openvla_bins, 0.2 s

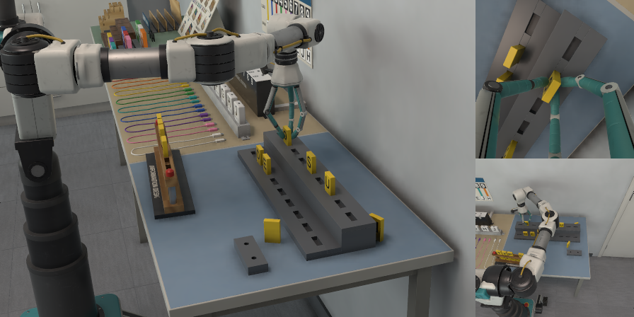R 141 -68 1859, 7 91 42, 96 -17 21, 15, tips 0 -17 199, 12 7 200, -10 6 200. Base. Camera 813, -6 -91 -42

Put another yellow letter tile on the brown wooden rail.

124 115 120 128 128 128 17 128 128 128 127 128 128 129 128 128 128 128 128
